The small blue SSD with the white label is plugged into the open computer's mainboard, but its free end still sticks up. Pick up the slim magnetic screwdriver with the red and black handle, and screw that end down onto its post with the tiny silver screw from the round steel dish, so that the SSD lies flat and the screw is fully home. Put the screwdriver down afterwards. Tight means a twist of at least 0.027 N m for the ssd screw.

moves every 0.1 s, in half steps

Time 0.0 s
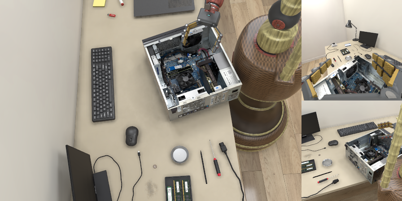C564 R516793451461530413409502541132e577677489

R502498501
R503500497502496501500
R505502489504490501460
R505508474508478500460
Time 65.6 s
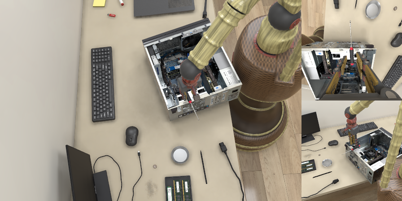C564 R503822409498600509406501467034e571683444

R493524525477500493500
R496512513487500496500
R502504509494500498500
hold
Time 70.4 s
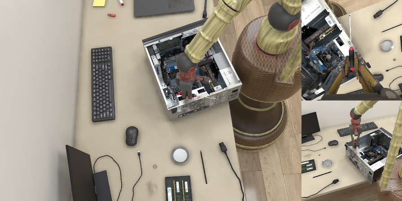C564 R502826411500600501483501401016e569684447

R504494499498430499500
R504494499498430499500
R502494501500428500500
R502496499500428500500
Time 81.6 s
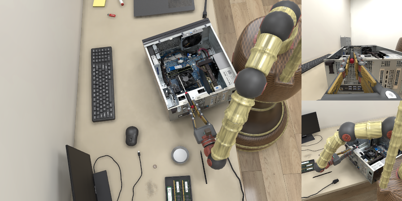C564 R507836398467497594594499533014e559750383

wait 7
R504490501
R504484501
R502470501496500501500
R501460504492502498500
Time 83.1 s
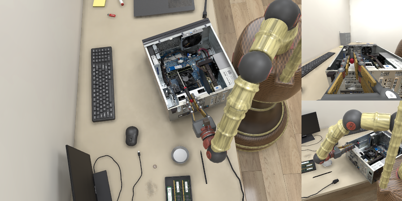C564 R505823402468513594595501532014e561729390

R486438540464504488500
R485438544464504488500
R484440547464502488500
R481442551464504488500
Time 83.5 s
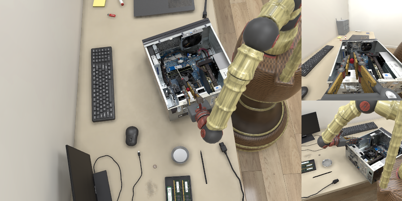C564 R502811411472539588595500531014e564706407

R475450551465510492500
R469456551464518496500
R462470553464528502500
R457480556465538506500
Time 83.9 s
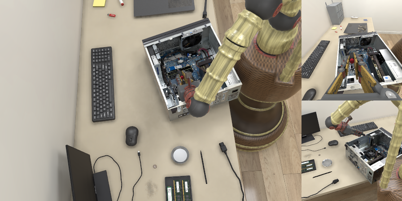C564 R495802422483562577598504519014e564691425

R454488559464546510500
R453490563463550512500
R459492571463552512500
R463496577465552513500
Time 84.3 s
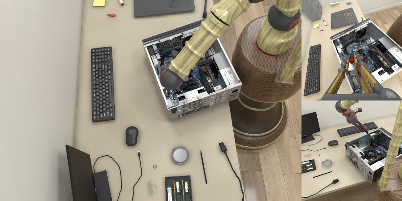C564 R485801435502579561597512481014e559687438

R468498580465550513500
R474500584465550513500
R479504588463552512500
R485508589463552512500
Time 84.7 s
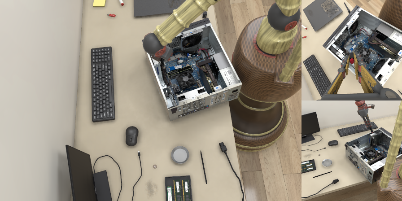C564 R479802452512593535582510444014e557684454

R491514587467552513500
R496520578471554514500
R505530562479558515500
R510536545486562513500
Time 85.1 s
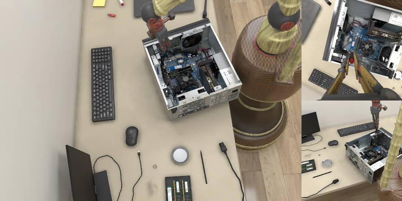C564 R478807469511599509553502415014e559682466

R515544527492564512500
R514546517497566512500
R518546511499564512500
R516542509499562512500
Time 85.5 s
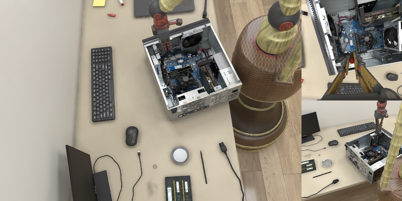C564 R480817473505600501509501400014e560684470

R516536509499550510500
R513526506498538506500
R508514502499522504500
R504504501499510502500
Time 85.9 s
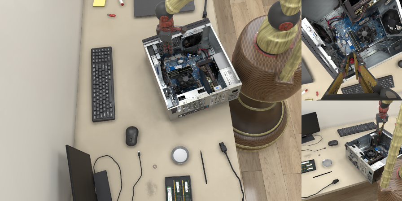C564 R483824474500600499480499402014e561685471

hold
hold
R504496501500500500500
hold
hold
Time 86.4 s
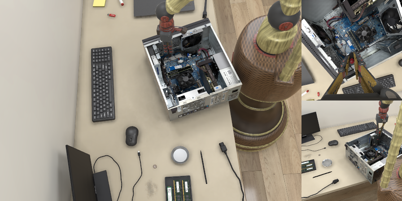C564 R483824473500600500479500402014e561685471

R502498501500480500500
R504498501500458500500
R504498501500432500500
R504498499500414500500
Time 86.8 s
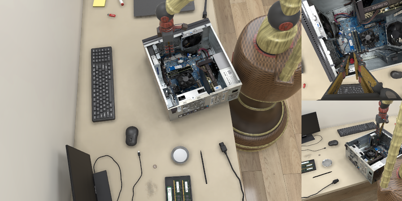C564 R483824473500600500514500401014e561685470

R504500499500406500500
R504500499500404500500
R504498499500402500500
R504498499500404500500
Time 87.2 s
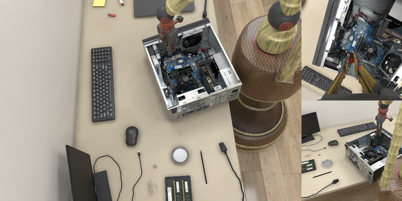C564 R483825473500600500574500433014e561685470

R504498499500412500500
R504498501500422500500
R504498501500450500500
R504498501498476499500
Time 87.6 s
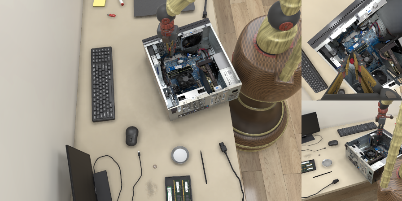C564 R484825473500600501596500473014e560685470

Re508516500
hold
Re506512500
hold
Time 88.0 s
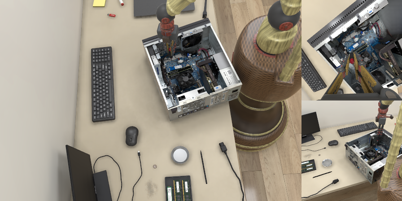C564 R484825473501600500597499474014e561686470

hold
R502496501500480500500
R501498502500458500500
R501498502499434502500
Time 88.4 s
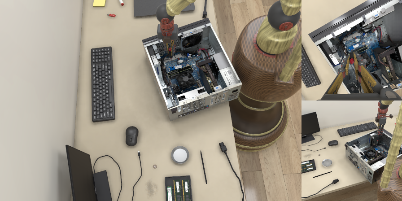C564 R483825473501600500600499494014e561686470

R500498500499416502500
R500496500500406500500
R500496500500404500500
R500498500498406499500
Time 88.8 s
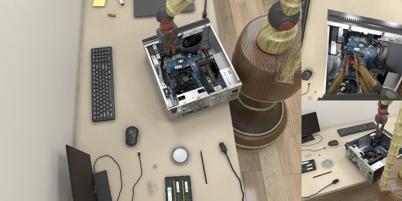C564 R483825472500600500582500557014e561686470

R502498501498406499500
R502496501499412502500
R502496501499424502500
R502496501500452500500
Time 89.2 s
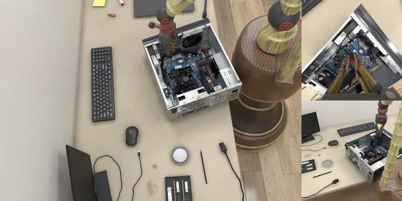C564 R483825472500600500537500593014e561686470

R501498502500478500500
R501498502500492500500
hold
hold
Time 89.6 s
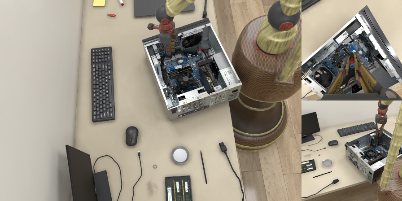C564 R483825472500600500532500595014e561686470

R496496499
R488498499
R484498499
R484500499
